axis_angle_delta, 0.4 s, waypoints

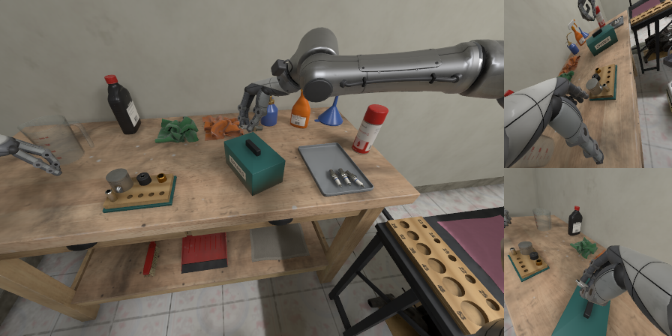R 625 -67 361, -14 35 -93, 89 45 3, 7, tips 17 39 134, 26 63 135, 7 61 135, -11 47 60. L 539 474 302, 1 0 -100, -58 82 0, 104, tips 9 10 133, 25 -112 135, 6 -113 135, -11 -113 131. Base. Head -8 42. Camera 138 -10 646, 73 -10 -67, -14 -99 0

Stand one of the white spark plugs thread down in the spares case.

right position: -1.0 13.0 -0.3; rotation: 0.73 0.11 -0.67 27.5; gripper: 0.0; thumb: -0.1 1.6 -0.6; index: -0.2 -0.8 -0.3; middle: 0.0 -0.7 -0.4; ring: 0.0 -0.1 0.0
left position: 0.0 0.0 0.0; thumb: 0.0 0.0 0.0; middle: 0.0 0.0 0.0
base: 0.0 0.0 0.0
